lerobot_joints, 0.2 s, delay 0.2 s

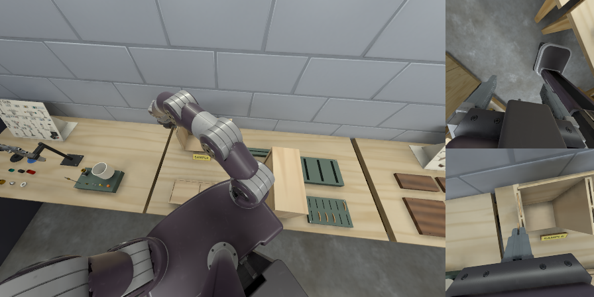R joints -13 52 24 55 -25 39 -109, 621 -116 1037, 27 -21 -94, -63 -78 0, 2. L joints 81 8 36 118 0 18 -81, 105 463 1079, 0 0 -100, 1 -100 0, 94. Torso joints 879. Base. Head -34 60. Camera -3 -36 1738, 41 -28 -87, -57 -82 0
{"right_j1.pos": -13.3, "right_j2.pos": 52.4, "right_j3.pos": 24.4, "right_j4.pos": 54.7, "right_j5.pos": -25.3, "right_j6.pos": 38.7, "right_j7.pos": -109.3, "right_grip.pos": 3, "left_j1.pos": 81.1, "left_j2.pos": 8.4, "left_j3.pos": 35.6, "left_j4.pos": 117.6, "left_j5.pos": 0.4, "left_j6.pos": 18.3, "left_j7.pos": -81.1, "left_grip.pos": 100, "t1.pos": 878.6, "forward.pos": 0.0, "left.pos": 0.0, "turn_left.pos": 0.0, "pan.pos": -34.4, "tilt.pos": 60.1}

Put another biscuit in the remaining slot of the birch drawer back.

{"right_j1.pos": -13.1, "right_j2.pos": 51.8, "right_j3.pos": 24.9, "right_j4.pos": 55.3, "right_j5.pos": -25.6, "right_j6.pos": 38.2, "right_j7.pos": -109.1, "right_grip.pos": 1, "left_j1.pos": 81.1, "left_j2.pos": 8.4, "left_j3.pos": 35.6, "left_j4.pos": 117.6, "left_j5.pos": 0.4, "left_j6.pos": 18.3, "left_j7.pos": -81.1, "left_grip.pos": 100, "t1.pos": 878.6, "forward.pos": 0.1, "left.pos": 0.0, "turn_left.pos": 0.0, "pan.pos": -34.4, "tilt.pos": 60.1}
